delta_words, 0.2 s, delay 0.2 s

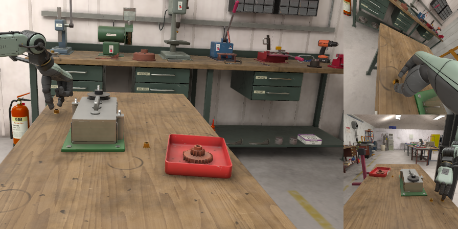R -414 327 1264, 0 100 0, 41 0 91, 12, tips 20 33 148, 21 76 149, 8 52 89, -13 48 80. Base. Camera 364, 1 26 96, 100 -6 0

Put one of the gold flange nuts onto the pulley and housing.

R down 17 cw 1 open 3t500499501i500504500m500500501r500500500 B500500500
